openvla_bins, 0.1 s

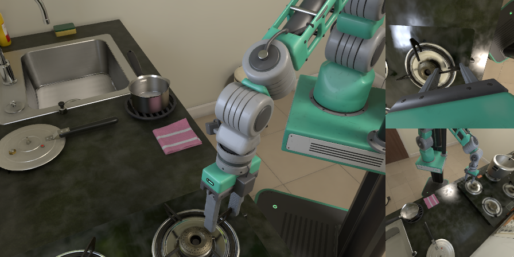R 61 181 724, -9 81 57, 75 -33 58, 58. Camera 736, 0 -77 -64

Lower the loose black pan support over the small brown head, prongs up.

128 128 128 129 129 127 113
